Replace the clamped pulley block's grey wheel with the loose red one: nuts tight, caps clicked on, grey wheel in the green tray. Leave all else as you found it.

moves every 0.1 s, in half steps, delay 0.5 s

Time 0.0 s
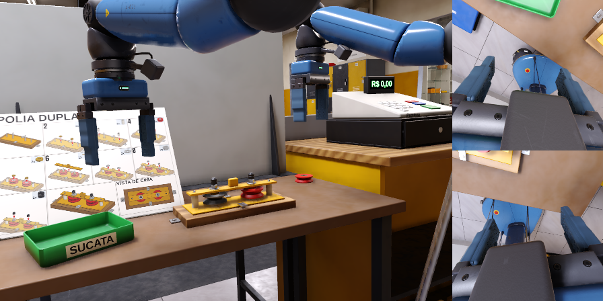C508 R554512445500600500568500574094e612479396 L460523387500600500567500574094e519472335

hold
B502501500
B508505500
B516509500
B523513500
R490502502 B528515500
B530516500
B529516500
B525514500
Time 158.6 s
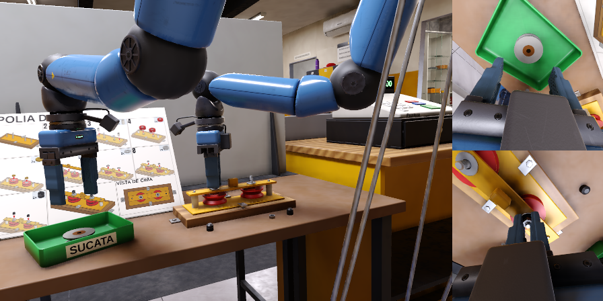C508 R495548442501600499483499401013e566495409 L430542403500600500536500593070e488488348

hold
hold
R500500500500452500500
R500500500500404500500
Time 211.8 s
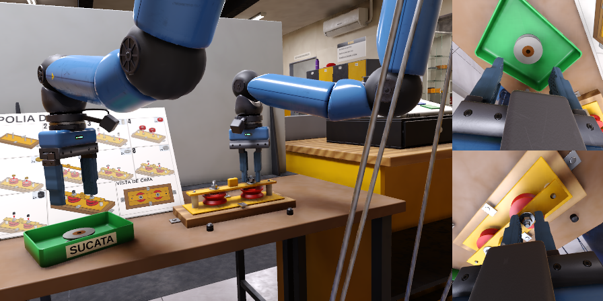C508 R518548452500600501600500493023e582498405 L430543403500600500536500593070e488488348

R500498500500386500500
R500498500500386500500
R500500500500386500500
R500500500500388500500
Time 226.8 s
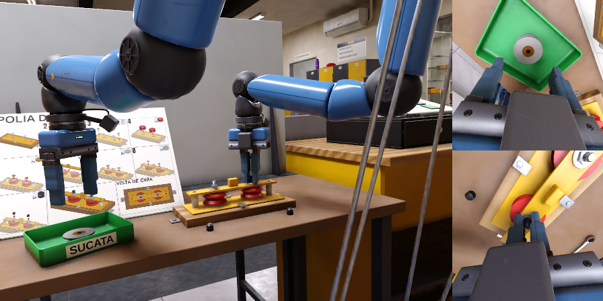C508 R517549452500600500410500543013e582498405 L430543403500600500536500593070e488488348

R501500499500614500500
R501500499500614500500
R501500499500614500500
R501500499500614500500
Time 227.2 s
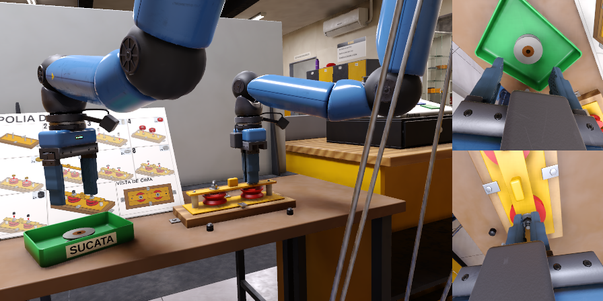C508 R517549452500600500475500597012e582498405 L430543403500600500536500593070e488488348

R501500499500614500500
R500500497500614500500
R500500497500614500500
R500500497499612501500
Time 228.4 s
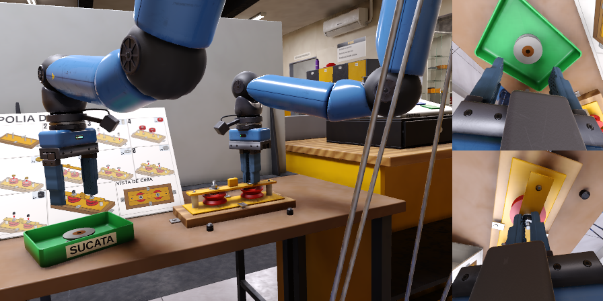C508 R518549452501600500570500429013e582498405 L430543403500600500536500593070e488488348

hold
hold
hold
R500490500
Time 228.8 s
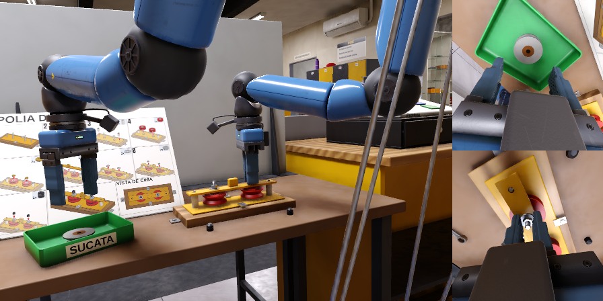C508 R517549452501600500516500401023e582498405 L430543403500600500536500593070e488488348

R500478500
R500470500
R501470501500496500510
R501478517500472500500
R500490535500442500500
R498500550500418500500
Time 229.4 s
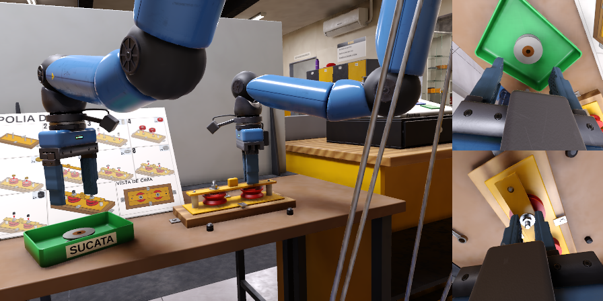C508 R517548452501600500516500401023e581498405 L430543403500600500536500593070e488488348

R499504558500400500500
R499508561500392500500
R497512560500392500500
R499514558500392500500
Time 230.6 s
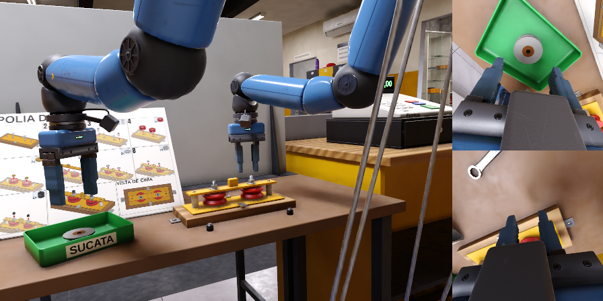C508 R517547479500600500597500523033e571494420 L430543403500600500536500593070e488488348

R501512552503386500500
R499508543500396500500
R499504531500416500500
R501502520501444501500
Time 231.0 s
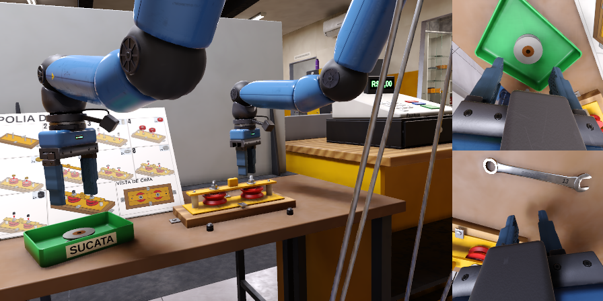C508 R517552492499600499548501588033e567489430 L430543403500600500536500593070e488488348

R500500508501476501500
hold
hold
R501500499500500500500
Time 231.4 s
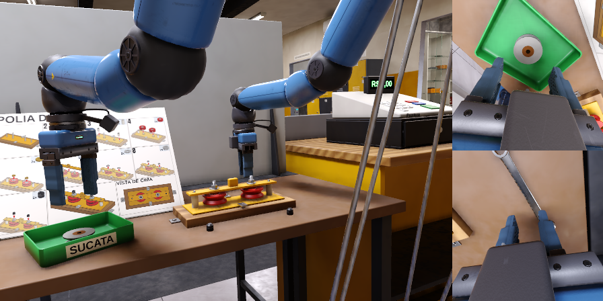C508 R516555503500600499467501594033e562483440 L430543403500600500536500593070e488488348

hold
R500500500
R500506500
R499520499
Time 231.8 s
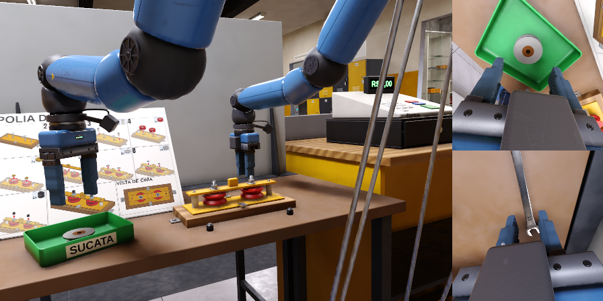C508 R516555506499600500444500583033e562481442 L430543403500600500536500593070e488488348

R499532499
R500538500
R500534500
R500524500
R500510500
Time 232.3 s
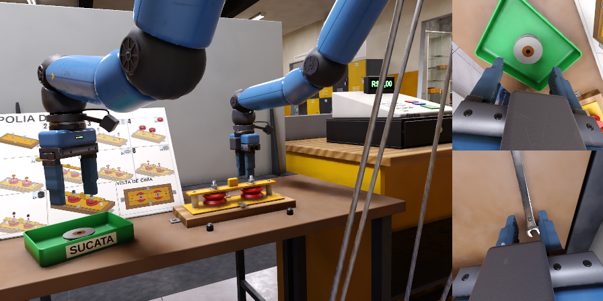C508 R516556506500600500444500583033e562481442 L430543403500600500536500593070e488488348

hold
R500500500
R500500500
R500500500500500500468
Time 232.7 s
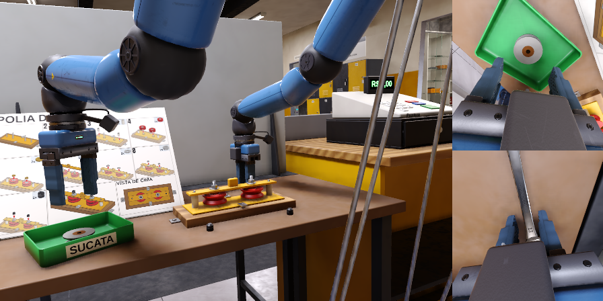C508 R516564506500600499444500583033e560479444 L430543403500600500536500593070e488488348

hold
hold
hold
hold
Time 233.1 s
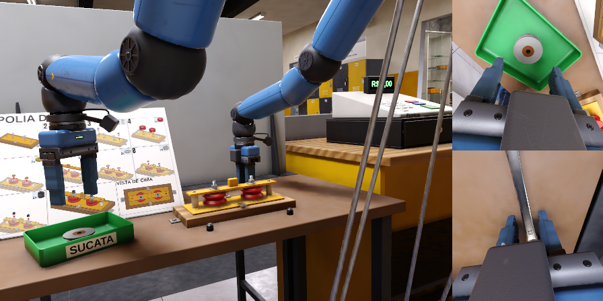C508 R516565506500600500444500583033e559478445 L430543403500600500536500593070e488488348

hold
hold
hold
R500492500
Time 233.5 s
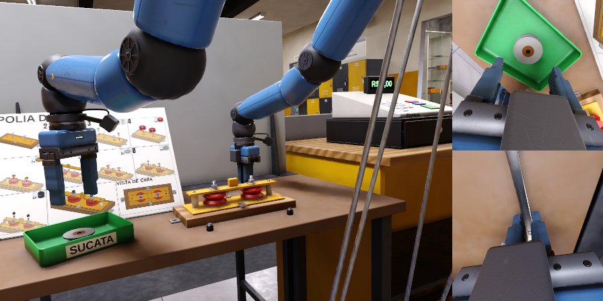C508 R516565506500600500444500583014e559478445 L430543403500600500536500593070e488488348

R498484496500504500500
R493478478500528500500
R488474457500554500500
R482468436500578500500
R478460423500594500500
R476458416499600499500
R474460415497600500500
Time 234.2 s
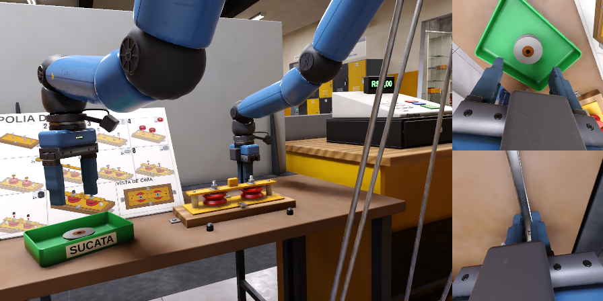C508 R516564506500600500445500584014e560479444 L430543403500600500536500593070e488488348

R476468419499600501500
R476476425500600500500
R481486440499588499500
R486494455497568500500
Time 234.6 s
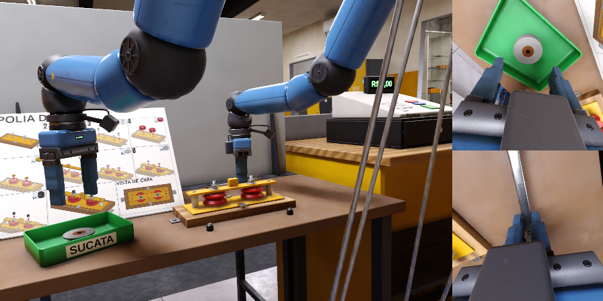C508 R512556493499600501498499600014e564487432 L430543403500600500536500593070e488488348

R492498476499540501500
R498500493
hold
hold
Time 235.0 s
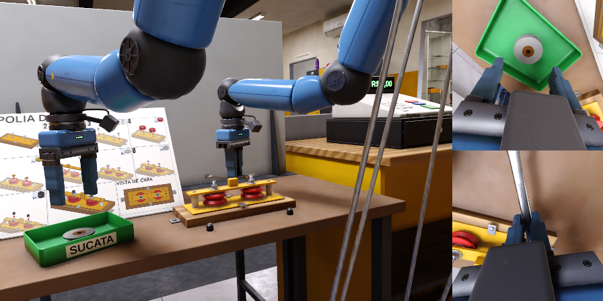C508 R507549475500600501568499573014e566492421 L430543403500600500536500593070e488488348

hold
R511498485
R520498475
R520500478
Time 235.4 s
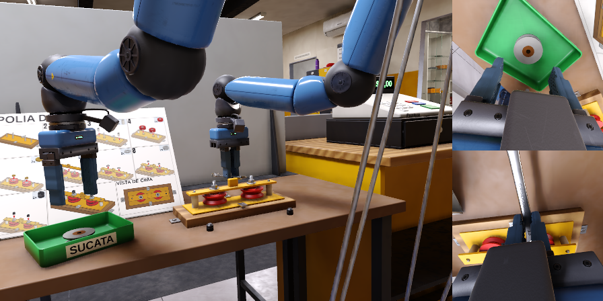C508 R505548469500600500588500547014e567493418 L430543403500600500536500593070e488488348

R515500484
R511500488
R508500491
hold
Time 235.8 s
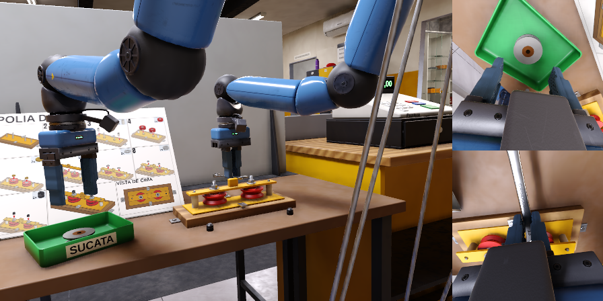C508 R507548467500600500588500547014e568494417 L430543403500600500536500593070e488488348

R501500499
hold
hold
hold
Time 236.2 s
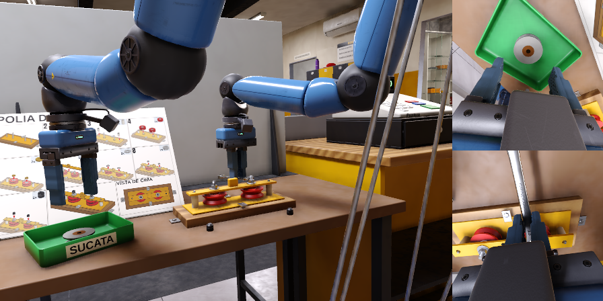C508 R510548464500600500588500547014e572495414 L430543403500600500536500593070e488488348

hold
hold
R503500500
hold
R500500500
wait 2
R503500497
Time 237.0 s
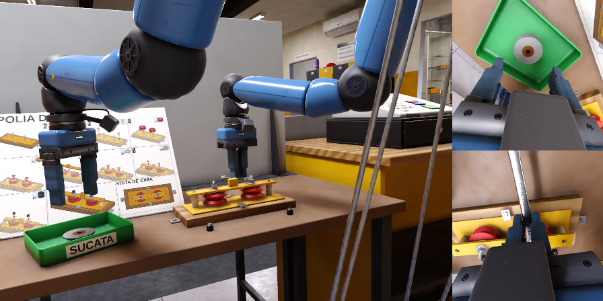C508 R510549463500600500588500547014e572496413 L430543403500600500536500593070e488488348

R507500495500504500500
R513500498500516500500
R513498504500528500500
R516498506500536500500
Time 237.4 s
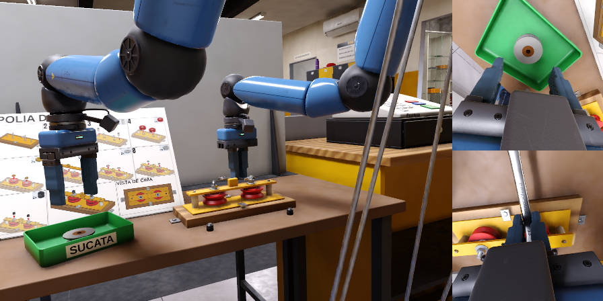C508 R510549463500600500588500547014e572496413 L430543403500600500536500593070e488488348

R516500506500540500500
R517500505500540500500
R516498503500538500500
R514498502500532500500
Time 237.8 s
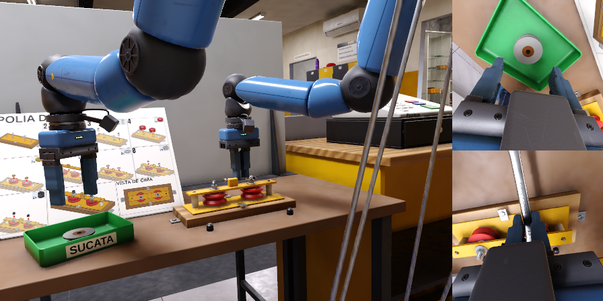C508 R512549463500600500592500539014e574496413 L430543403500600500536500593070e488488348

R511500499501524499500
R506500500501514499500
R503498500
hold
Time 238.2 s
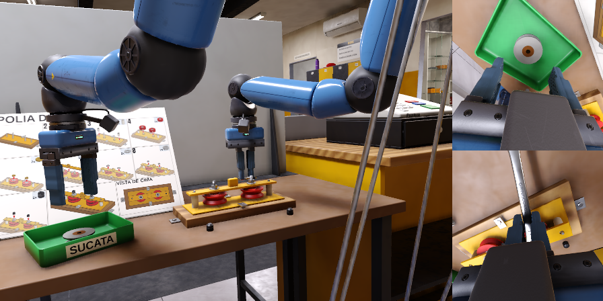C508 R515549464500600500599500510014e575496412 L430543403500600500536500593070e488488348

hold
R496498513
R494498527
R492500539
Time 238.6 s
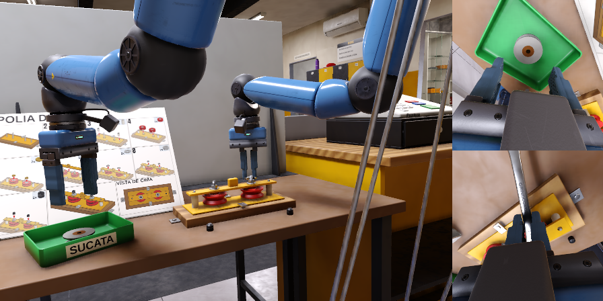C508 R517549465500600500600500495014e577497411 L430543403500600500536500593070e488488348

R491500543
R498504544501498501500
R509510543501494501500
R518522551500492500500
R519530560500490500500
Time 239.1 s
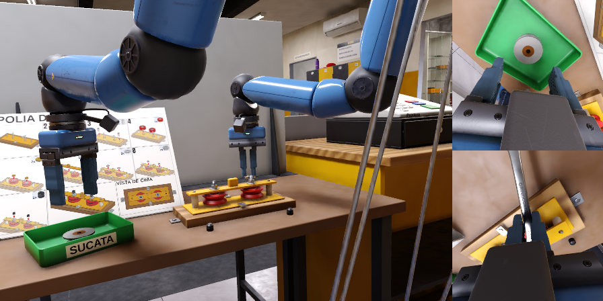C508 R517549467501600500600499495014e575496413 L430542403500600500536500593070e488488348

R517538559501488501500
R515542552501488501500
R510540536500490500500
R507534519501494499500
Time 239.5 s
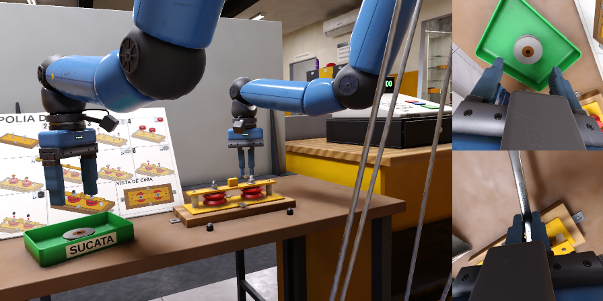C508 R517550477500600500600500497014e572494419 L430543403500600500536500593070e488488348

R505526507
R500516503501498501500
R500508500
R500504500500500500512
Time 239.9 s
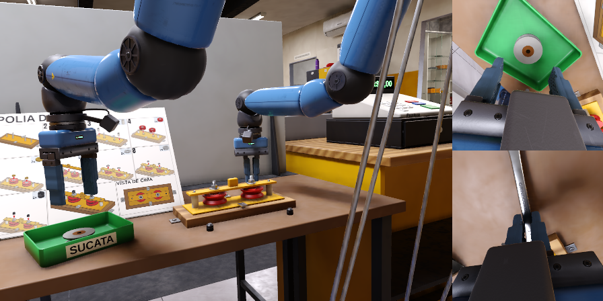C508 R521559490500600500600500505014e570491427 L430543403500600500536500593070e488488348

hold
hold
hold
hold
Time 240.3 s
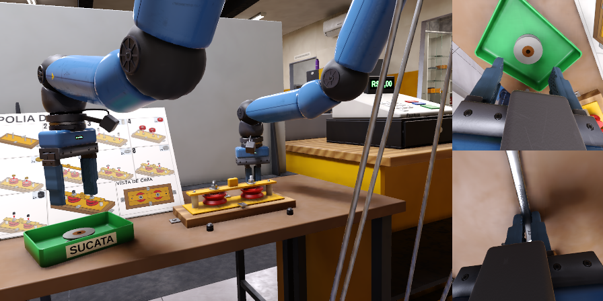C508 R521565493500600501600500509014e568490430 L430543403500600500536500593070e488488348

hold
R499502507500498500500
R498500517500498500474
hold
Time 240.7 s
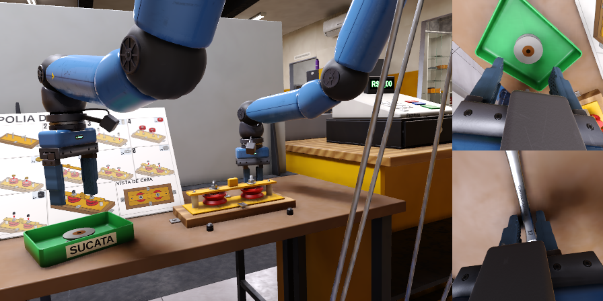C508 R521565493500600501600500509026e568490430 L430542403500600500536500593070e488488348

hold
hold
hold
hold
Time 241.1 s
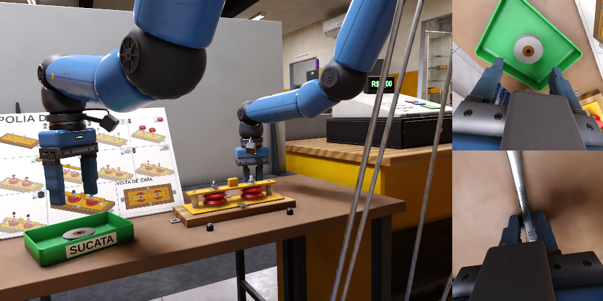C508 R521565494500600501600500510026e568489430 L430542403500600500536500593070e488488348

hold
hold
R500494500
R500484500500498500500
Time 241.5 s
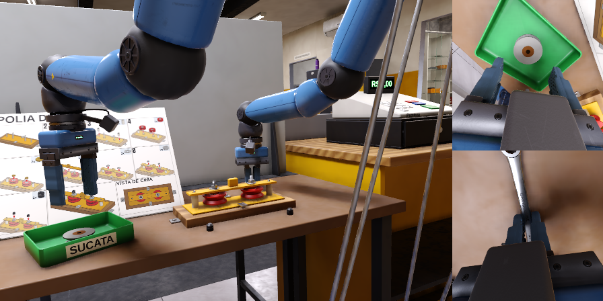C508 R521565495500600500600500510014e567488432 L430543403500600500536500593070e488488348

R494472492500492500500
R486464482500488500500
R475460464500482500500
R465460449500478500500
R457464443500476500500
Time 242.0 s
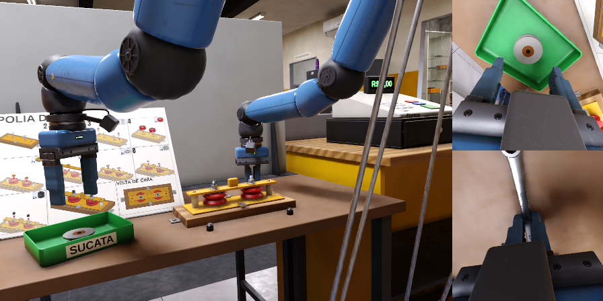C508 R521565495500600500600500510014e567489432 L430543403500600500536500593070e488488348

R456468439499476499500
R459474441499476499500
R463480448499476501500
R471488460499480501500
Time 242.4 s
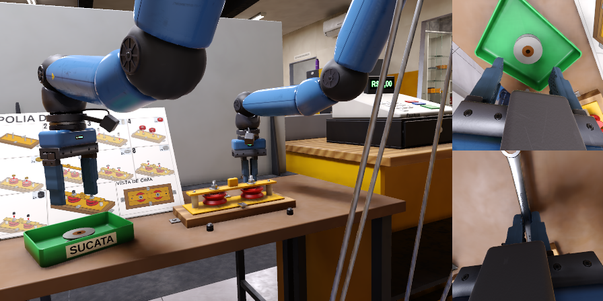C508 R518558491500600501598500519014e568490428 L430543403500600500536500593070e488488348

R480494471500486500500
R489496485500492500500
hold
hold
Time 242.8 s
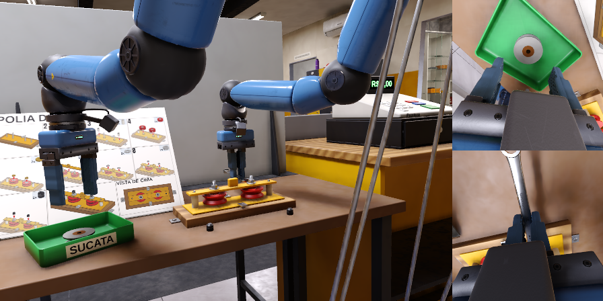C508 R508550478500600501593499537014e566492422 L430543403500600500536500593070e488488348

hold
R514498488
R524498476
R521498476
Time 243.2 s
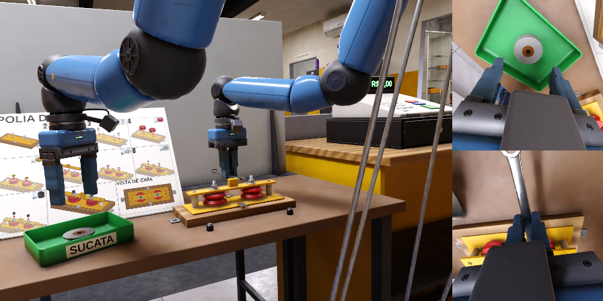C508 R504549471500600501588500547014e565492420 L430543403500600500536500593070e488488348

R515498484
R511500488
R511502488
hold
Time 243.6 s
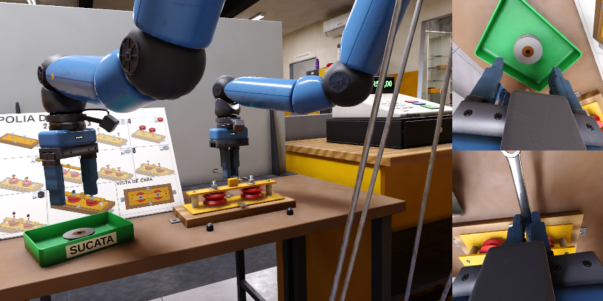C508 R505549470500600500588500547014e566493419 L430543403500600500536500593070e488488348

hold
hold
R504500496
R508500494500504500500
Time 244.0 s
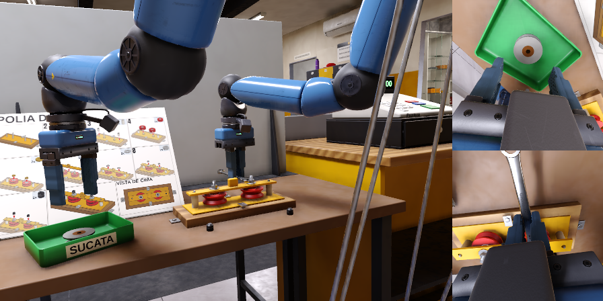C508 R509549466500600501588500547014e570495415 L430543403500600500536500593070e488488348

R511498499500516500500
R514498505500528500500
R519498506500536500500
R519498506500540500500
R520498505499540499500
